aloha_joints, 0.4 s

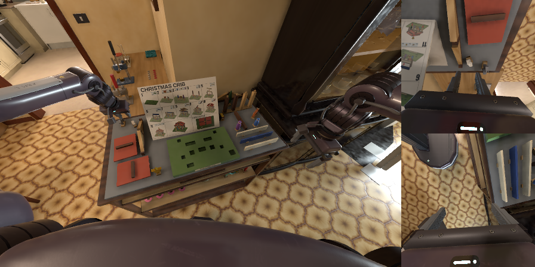R joints 126 71 -130 108 -82 9 24, 428 -379 204, 0 0 -100, 98 18 0, 110. L joints 106 60 -121 81 -56 -5 126, 607 446 169, 37 13 -92, -27 96 3, 34. Torso joints 829. Base. Head 4 52. Camera 131 6 673, 61 5 -79, 7 -100 0
[1.852, 1.054, -2.114, 1.417, -0.981, -0.080, 2.201, 0.31, 2.206, 1.244, -2.266, 1.888, -1.426, 0.153, 0.410, 1.00, 0.829, 0.000, 0.000, 0.000, 0.074, 0.911]

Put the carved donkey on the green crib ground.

[1.682, 1.040, -2.106, 1.158, -0.744, -0.023, 2.084, 0.31, 2.205, 1.244, -2.267, 1.887, -1.425, 0.152, 0.410, 1.00, 0.829, 0.000, 0.000, 0.000, 0.074, 0.911]
